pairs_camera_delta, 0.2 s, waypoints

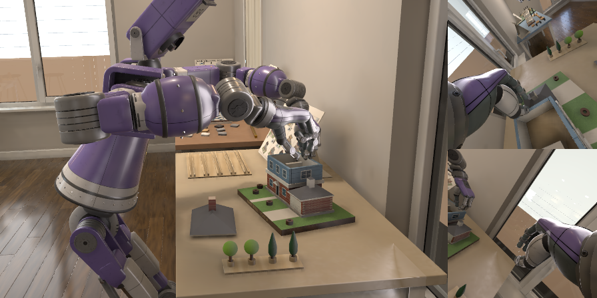R 174 1 1006, 40 81 42, 80 -53 27, 18, tips 15 30 125, 24 63 125, 6 63 125, -10 41 66. L 262 17 1439, 7 97 25, -34 -21 92, 12, tips 14 -33 124, 23 -61 125, 6 -61 125, -10 -40 66. Base. Camera 592, -2 -96 -27

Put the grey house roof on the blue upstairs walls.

R: position x=+0 y=+0 z=+0 grip=+1 thumb thumb_x=+0 thumb_y=+0 thumb_z=+0 index index_x=+0 index_y=-1 index_z=+0 middle middle_x=+0 middle_y=+0 middle_z=+0 ring ring_x=+0 ring_y=+0 ring_z=+0 | L: position x=+0 y=-1 z=+0 rotation rx=+0.0 ry=+0.0 rz=+0.1 grip=+1 thumb thumb_x=+0 thumb_y=+0 thumb_z=+0 index index_x=+0 index_y=-1 index_z=+0 middle middle_x=+0 middle_y=+1 middle_z=+0 ring ring_x=+0 ring_y=+0 ring_z=+0 | base forward=+0 left=+0 turn_left=+0.0
